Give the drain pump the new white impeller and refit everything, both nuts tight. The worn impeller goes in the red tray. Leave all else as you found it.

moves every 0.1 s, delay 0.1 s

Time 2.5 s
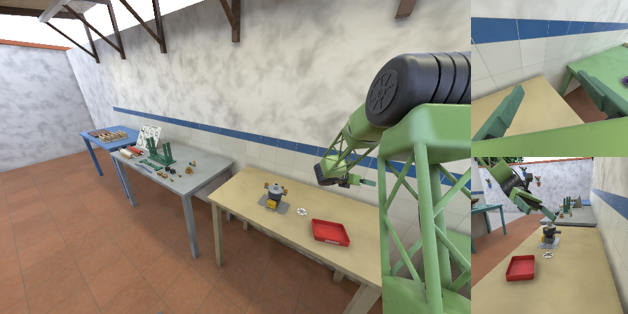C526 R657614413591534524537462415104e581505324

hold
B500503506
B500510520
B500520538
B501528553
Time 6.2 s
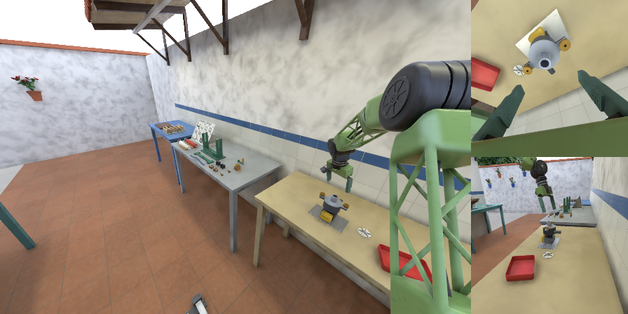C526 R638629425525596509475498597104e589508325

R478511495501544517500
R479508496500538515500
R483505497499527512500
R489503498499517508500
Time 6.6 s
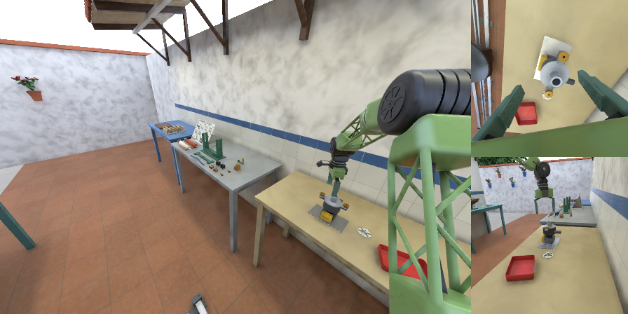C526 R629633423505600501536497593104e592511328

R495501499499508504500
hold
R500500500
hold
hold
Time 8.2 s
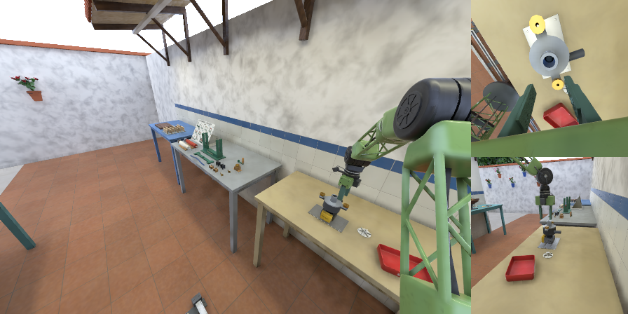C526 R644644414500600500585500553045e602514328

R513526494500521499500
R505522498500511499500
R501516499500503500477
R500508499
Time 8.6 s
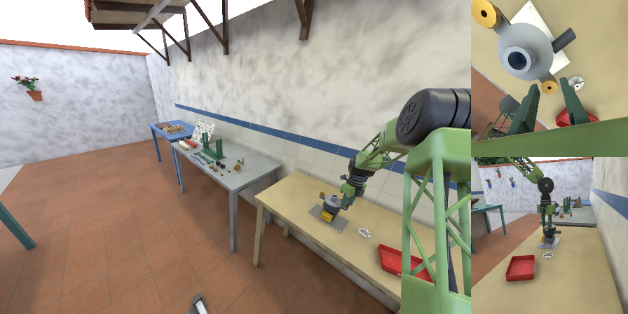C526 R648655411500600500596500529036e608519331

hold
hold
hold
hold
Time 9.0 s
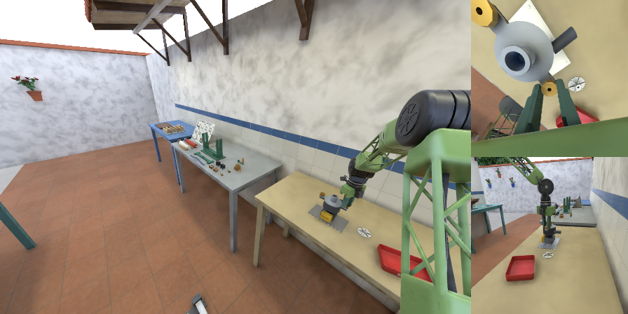C526 R648656411500600500596500530025e609519331

hold
hold
R500501500500483500500
R500501500500466500500
R500501500500459500500
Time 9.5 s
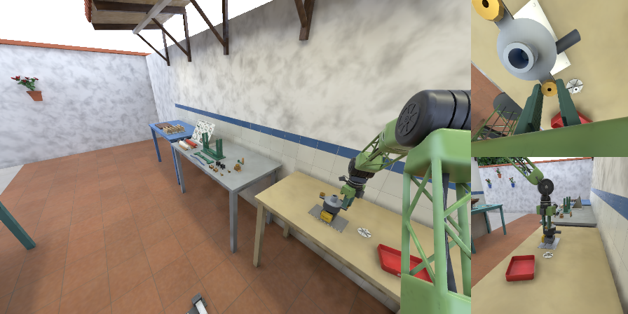C526 R648656412500600500590500544025e609519332

R500501500500459500500
R500501500500458500500
R500501500500458500500
R500501500500458500500
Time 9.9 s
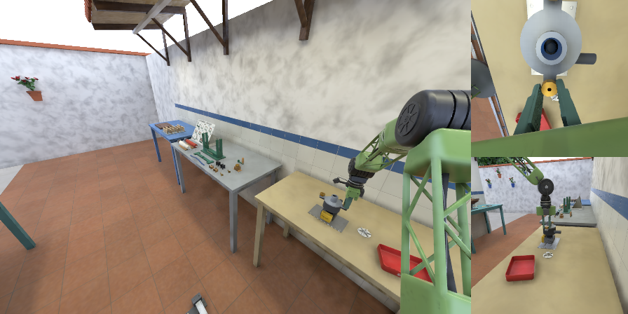C526 R648656412500600500549500587025e609519332

R500501500500458500500
R500501500500458500500
R500501500500458500500
R500501500500458500500
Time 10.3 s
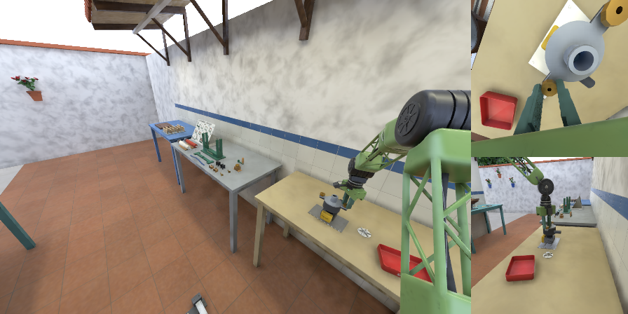C526 R648656412500600500491500600025e609519332

R500501500500458500500
R500501500500459500500
R500501500500459500500
R500501500500458500500
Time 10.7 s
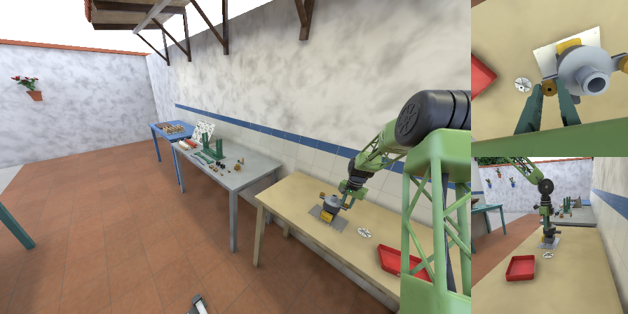C526 R648656412500600500436500577025e609519332

R500501500500458500500
R500501500500458500500
R500501500500458500500
R500501500500458500500
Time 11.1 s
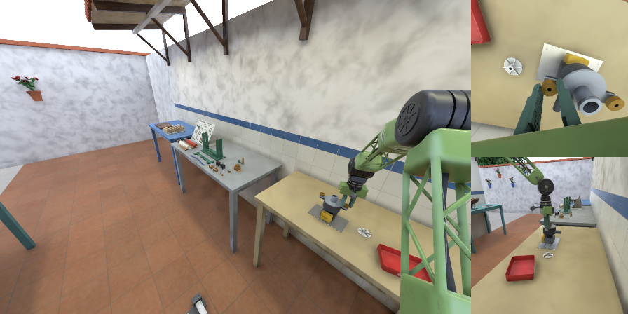C526 R648656412500600500404500527025e608519332

R500501500500458500500
R500501500500458500500
R500501500500458500500
R500501500500458500500
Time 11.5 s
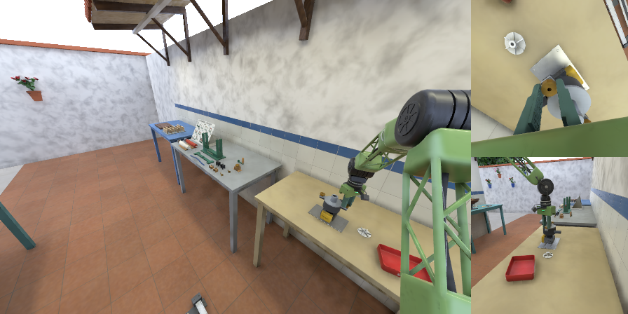C526 R648656412500600500406500467025e608519332

R500501500500458500500
R500501500500458500500
R500501500500459500500
R500501500500459500500
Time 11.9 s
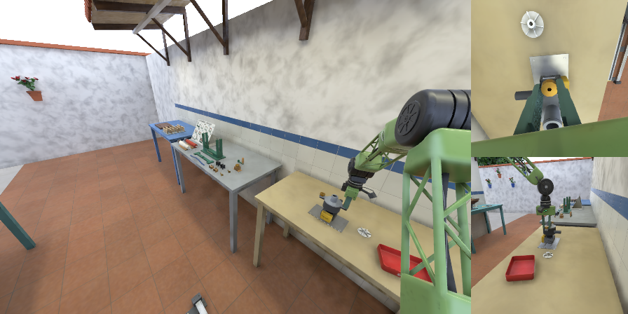C526 R648656412500600500441500419025e608519331

R501501500500458500500
R501501500500458500500
R500501500500458500500
R500501500500458500500
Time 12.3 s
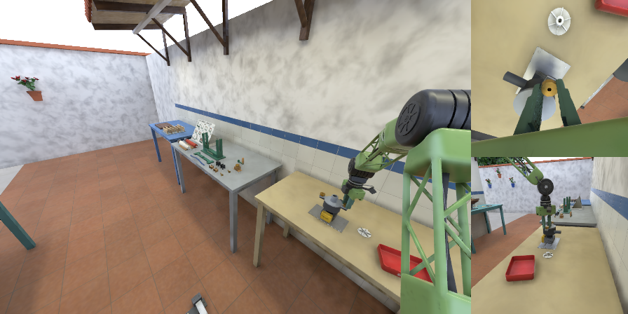C526 R648656412500600500497500400025e608519331

R500501500500458500500
R501501500500458500500
R501501500500458500500
R501501500500460500500
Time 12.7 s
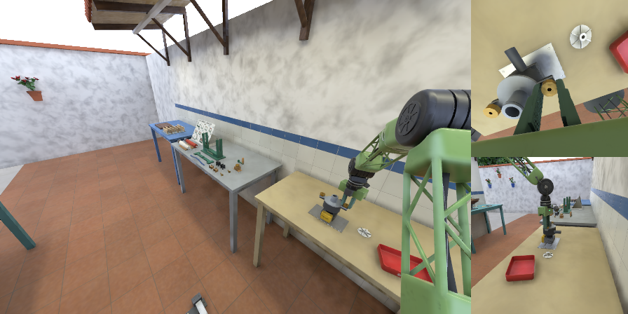C526 R648656412500600500554500416025e609519331

R500501500500474500500
R500501500500489500500
hold
hold
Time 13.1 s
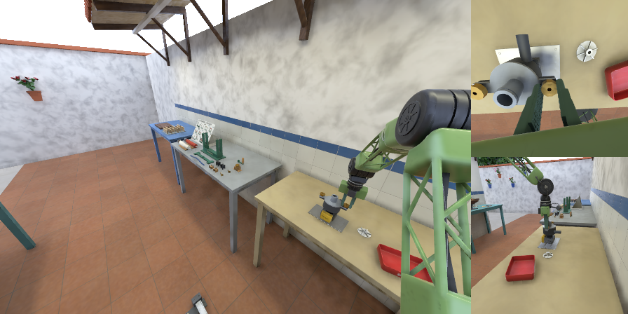C526 R648656412500600500577500437025e609519331

R501501500500500500510
R501501500500500500509
hold
hold
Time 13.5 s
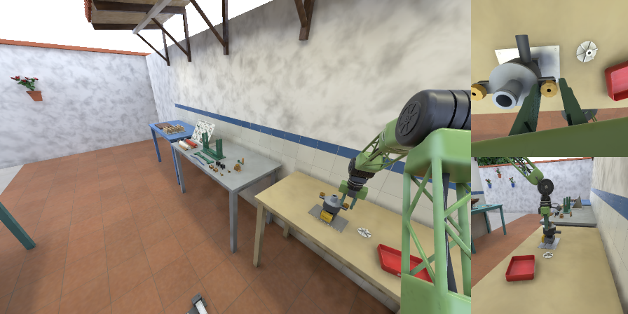C526 R649656411500600500577500436034e609519331

R499500500500501500500
R500500500500515500500
R500500500500531500500
R500500500500540500500
R500500500500542500500
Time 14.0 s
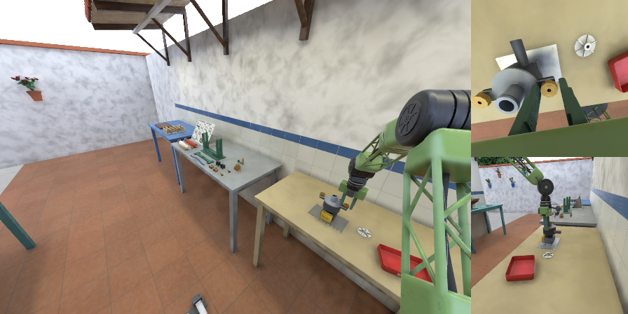C526 R648656411500600500561500421034e609519331

R500500500500542500500
R500500500500542500500
R500500500500542500500
R500500500500541500500
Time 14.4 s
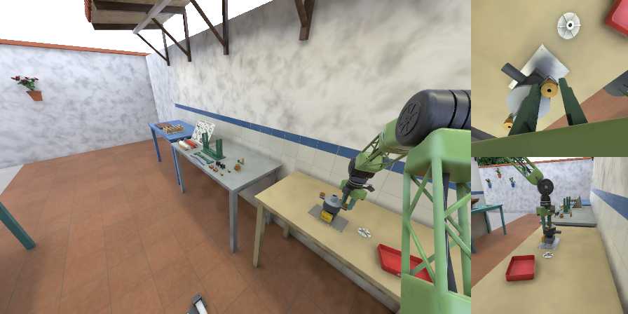C526 R648656411500600500504500400034e609519331

R500500500500541500500
R500500500500542500500
R500500500500542501500
R500500500500542501500
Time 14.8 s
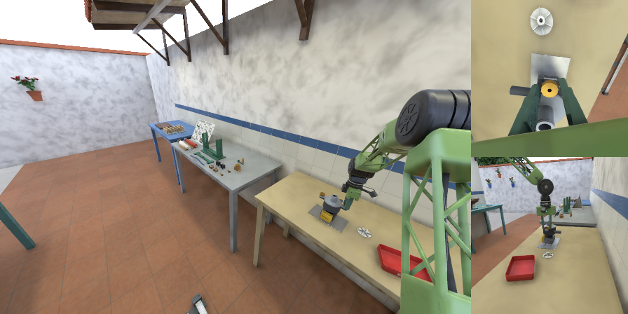C526 R649656411500600500446501416034e608519331

R500500500500542500500
R500500500500541500500
R500500500500541500500
R500500500499542500500
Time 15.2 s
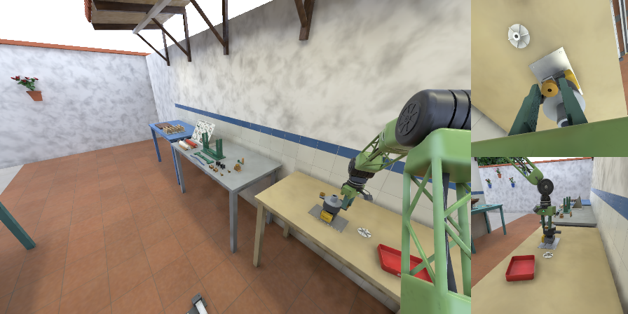C526 R648656411500600500407500463034e609519331

R499500500500542500500
R500500500500542500500
R500500500500542500500
R500500501500542500500
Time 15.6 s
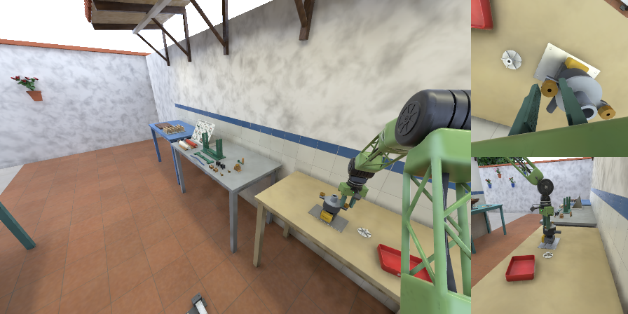C526 R648656411500600500403500524034e609519332

R500500500500541500500
R500500500500541500500
R500501500500542500500
R500500500500542500500
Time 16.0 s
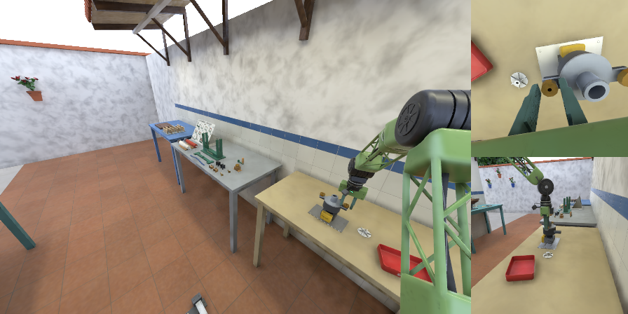C526 R648656412500600500434500575034e608519332

R500500500500542500500
R500500500500542500500
R500500500500541500500
R500500500500541500500
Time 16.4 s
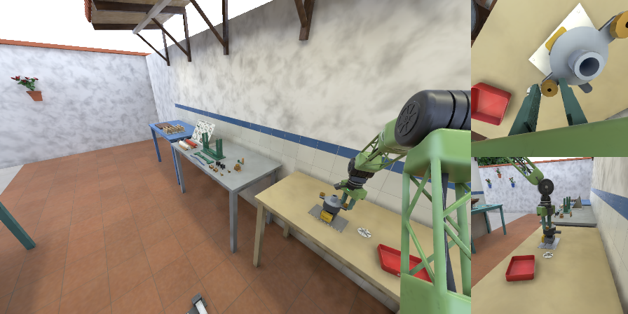C526 R648656412500600500490500600034e609519332

R500500500500542500500
R500500500500542500500
R500500500500542500500
R500500500500542500500
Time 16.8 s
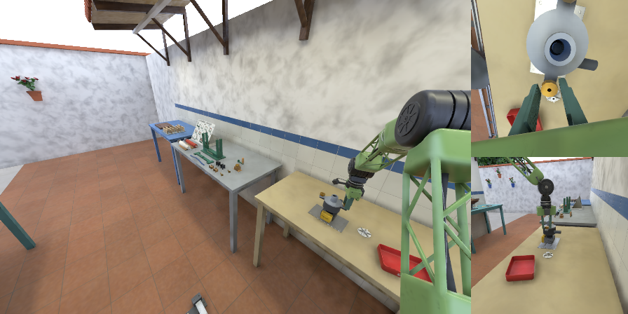C526 R648656411500600500549500587034e609519332

R500500500500541500500
R500500500500541500500
R500500500500541500500
R500500500500532500500
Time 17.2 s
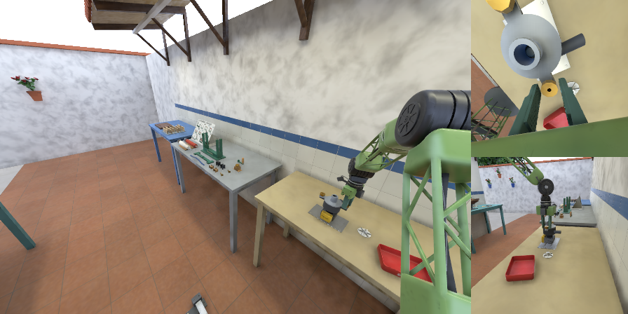C526 R648656412500600500590500543034e609519332

R500500500500520500500
R500500500500509500500
hold
hold
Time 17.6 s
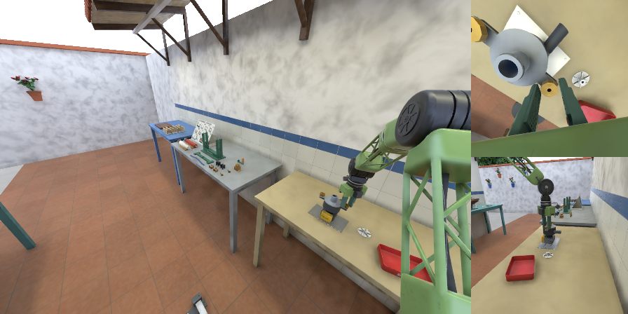C526 R648656412500600500599500510034e609519332

R500500500500500500489
hold
hold
hold
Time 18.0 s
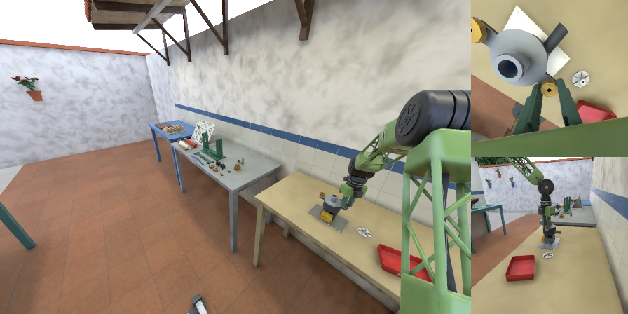C526 R648656411500600500599500510026e609519332

R500500500500498500500
R500500500500485500496
R500500500500469500500
R500500500500461500500
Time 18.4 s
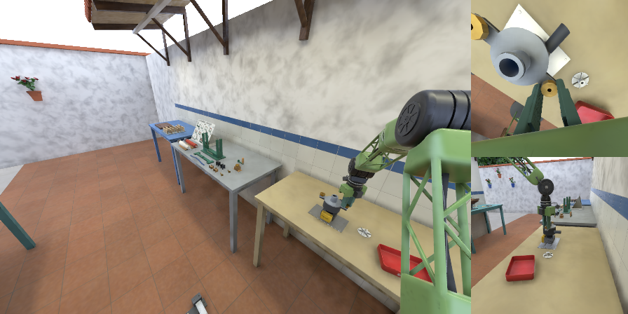C526 R648656411500600500598500519025e609519332

R500500500500459500500
R500500500500459500500
R500500500501459500500
R500500500501459500500
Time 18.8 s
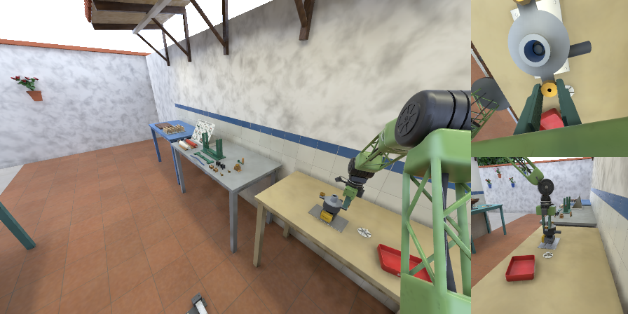C526 R648656411500600500571500570025e609519332

R500500500500459500500
R500500500500459500500
R500500500500459500500
R500500500500459500500
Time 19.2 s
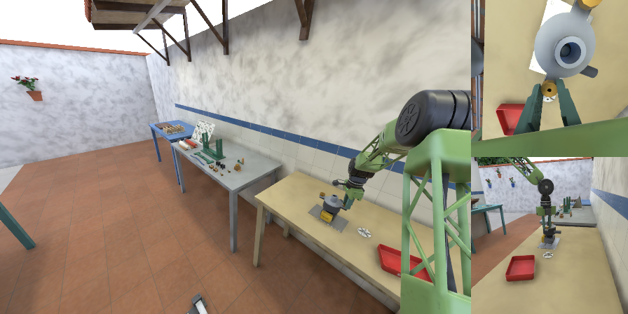C526 R648656412500600500519500598025e609519332

R500500500500459500500
R500500500500459500500
R500500500500459500500
R500500500500459500500
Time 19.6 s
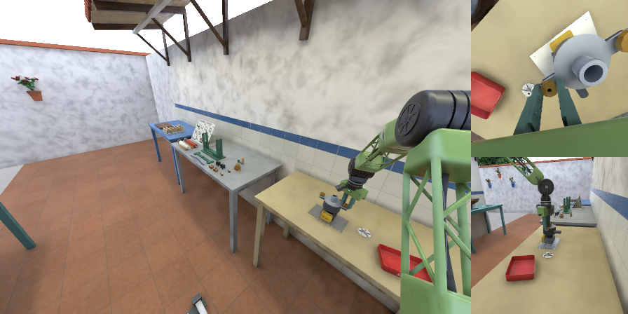C526 R648656412500600500459500591025e609519332

R500500500500460500500
R500500500500460500500
R500500500501459500500
R500500500501459500500
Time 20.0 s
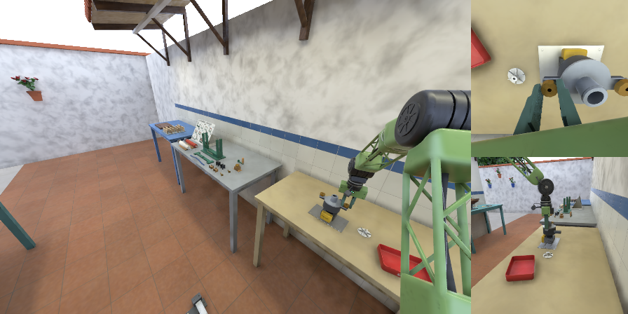C526 R648656412500600500415500553025e609519332

R500500500500459500500
R500500500500459500500
R500500500500459500500
R500500500500459500500
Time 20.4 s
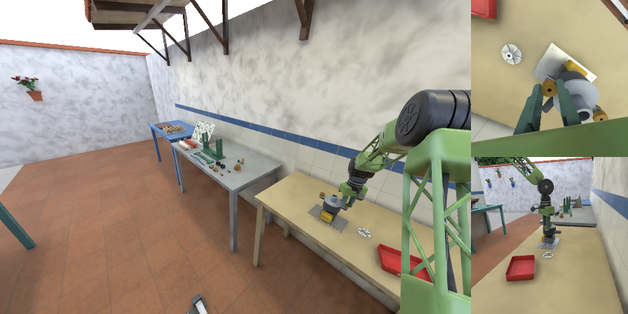C526 R648656412500600500400500495025e609519331

R500500500500459500500
R500500500500459500500
R500500500500459500500
R500500500500459500500
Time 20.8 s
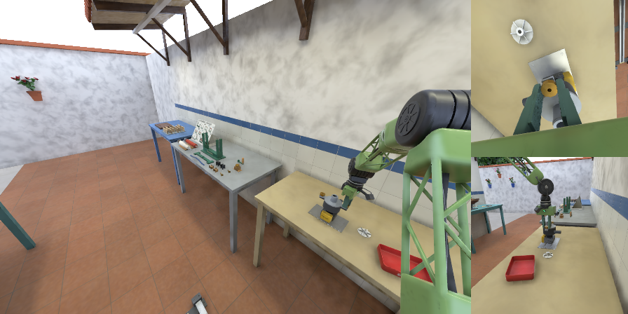C526 R648656412500600500421500439025e609519331

R500500500500459500500
R500500500500459500500
R500500500500459500500
R501500500500459500500
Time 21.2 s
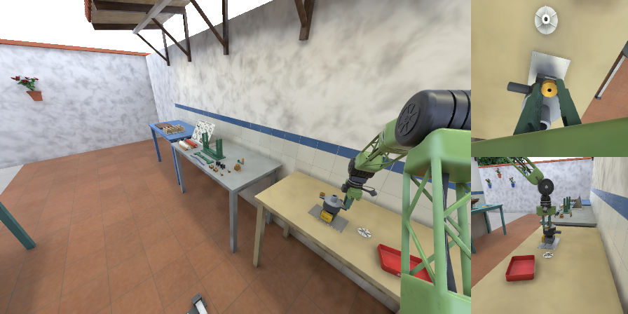C526 R648656412500600500470500405025e609519332

R501500500500459500500
R500500500500459500500
R500500500500459500500
R500500500500459500500
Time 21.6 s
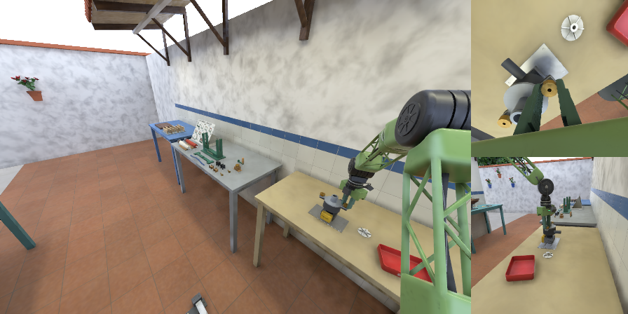C526 R648656411500600500529500404025e609519332

R500500500500460500500
R500500500500469500500
R500500500500484500500
hold
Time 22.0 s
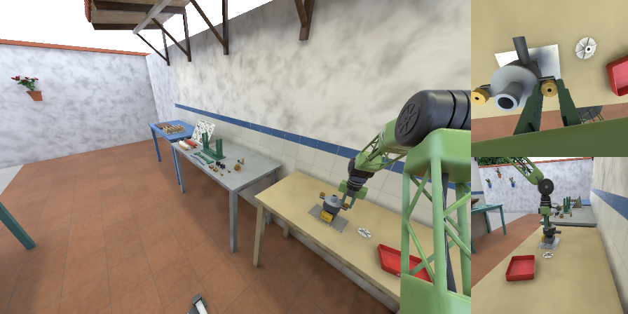C526 R648656411500600500575500434025e608519332

hold
R500500500500500500510
R500500500500500500509
hold
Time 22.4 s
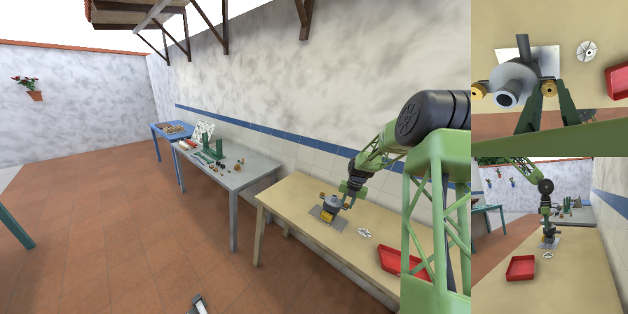C526 R648656411500600500578500437027e608519332

hold
R500500500500503500500
R500500500500517500500
R500500500500533500500
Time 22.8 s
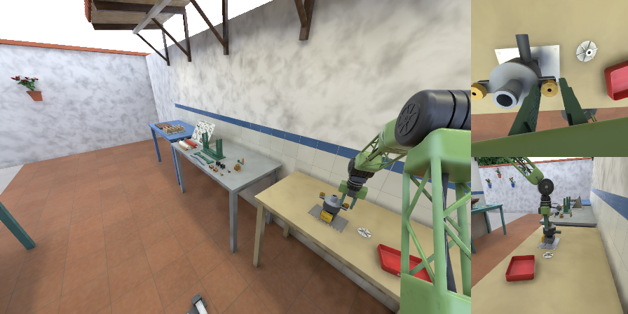C526 R648656411500600500577500436034e608519332

R501500500500540500500
R500500500500542500500
R500500500500542500500
R500500500500542500500
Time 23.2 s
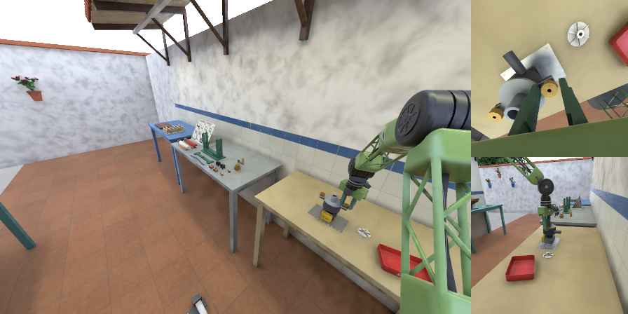C526 R648656411500600500533500406034e609519332

R500500500500541500500
R500500500500541500500
R500500500500542500500
R500500500500542500500
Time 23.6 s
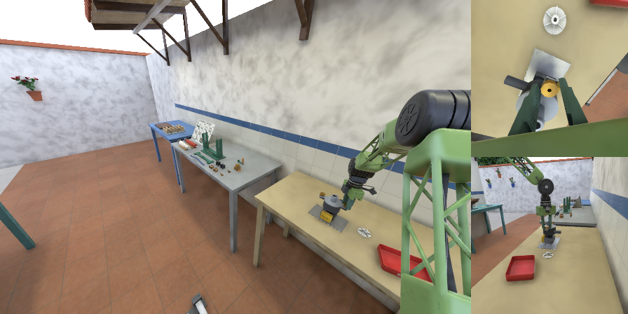C526 R648656412500600500473500404034e609519331

R500500500500542500500
R500500500500542500500
R500500500500542500500
R500500500500541500500
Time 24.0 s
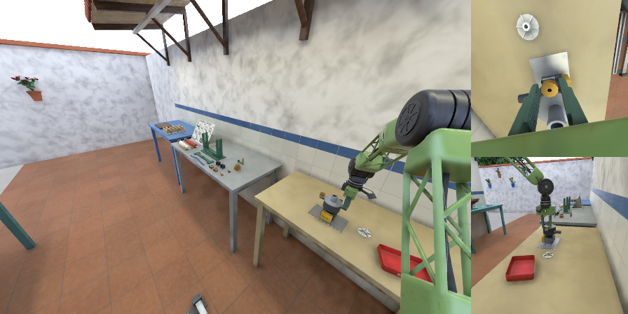C526 R648656412500600500422500438034e609519331

R500500500500541500500
R500500500500542500500
R500500500500542500500
R500500500500542500500
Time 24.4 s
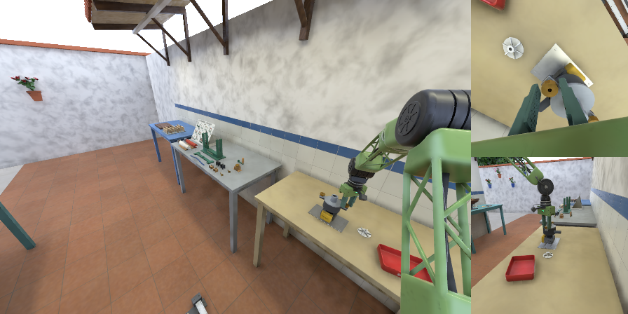C526 R648656411500600500400500494034e608519331

R500500500500542500500
R500500500500541500500
R500500500500541500500
R500500500500542500500
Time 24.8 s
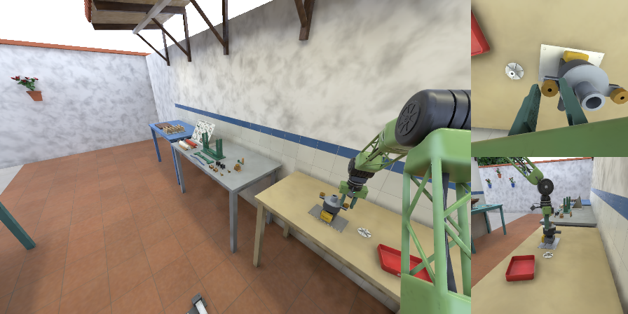C526 R648656411500600500415500553034e608519331

R500500500500542500500
R500500500500542500500
R500500500500542500500
R500500500500541500500
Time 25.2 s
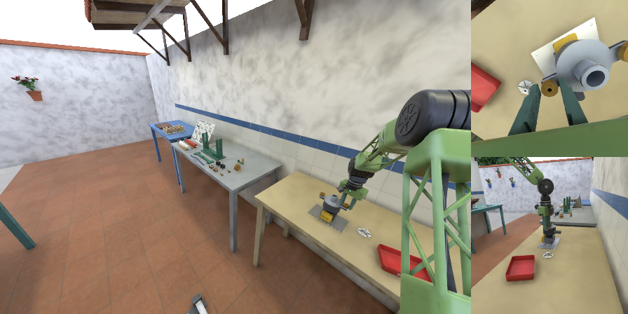C526 R648656411500600500462500592034e608519332

R500500500500541500500
R500500500500542500500
R500500500500542500500
R500500500500542500500
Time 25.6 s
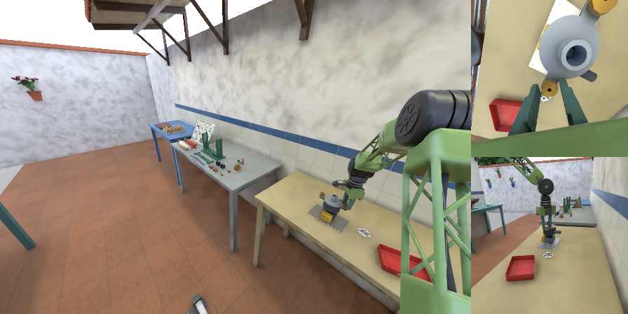C526 R648656411500600500522500598034e608519332

R500500500500542500500
R500500500501542500500
R500500500501541500500
R500500500500541500500
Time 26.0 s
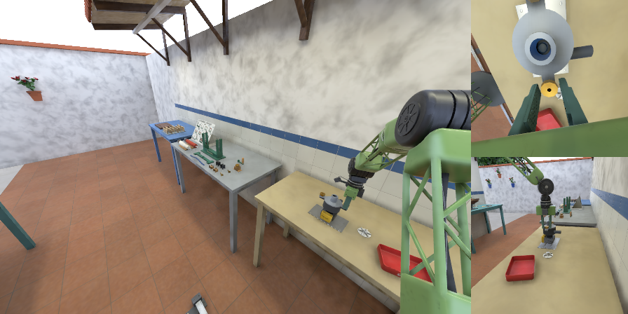C526 R648656411500600500575500566034e609519331

R500500500500540500500
R500500500500530500500
R500499500500519500500
R500500500500509500500
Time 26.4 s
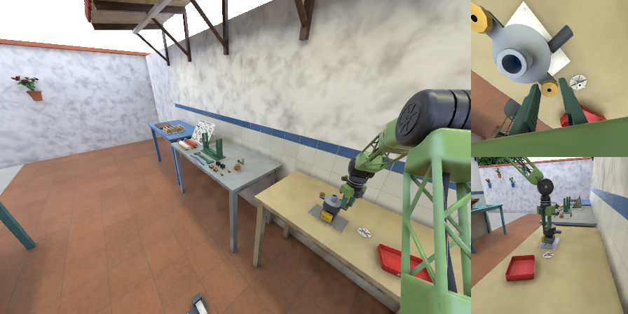C526 R648656411500600500598500518034e609519331

hold
R500500500
R500500500500500500488
R500500500
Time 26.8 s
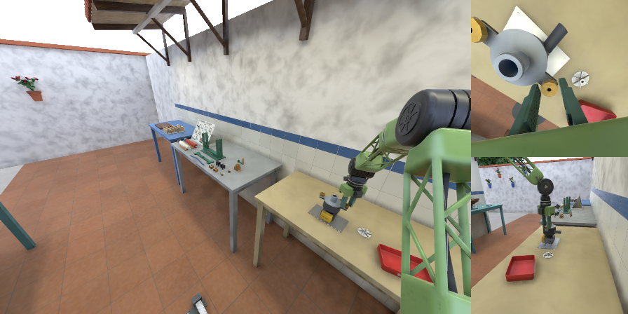C526 R648656411500600500599500510034e608519331

hold
hold
R500500500500497500500
R500500501500483500496
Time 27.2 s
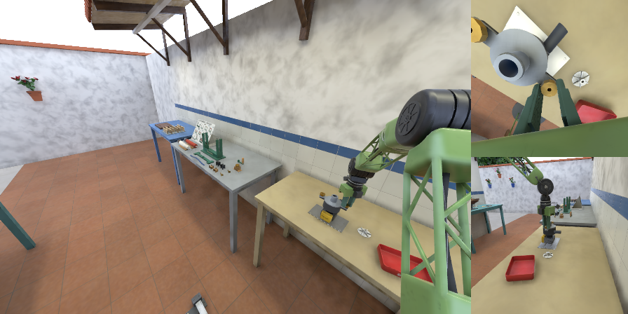C526 R648656411500600500600500510025e608519331

R500500500500468500500
R500500500500460500500
R500500500500459500500
R500500500500459500500
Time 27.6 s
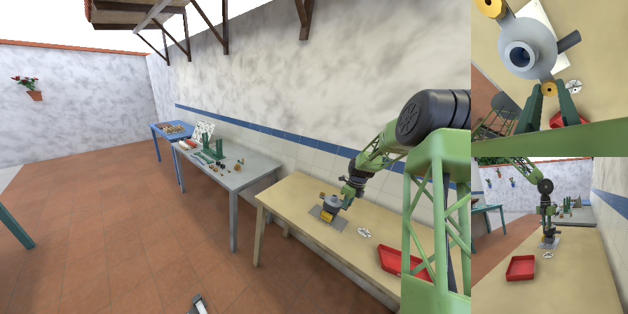C526 R648656411500600500588500547025e608519331

R500500500500459500500
R500500500500459500500
R500500500500459500500
R500500500500459500500
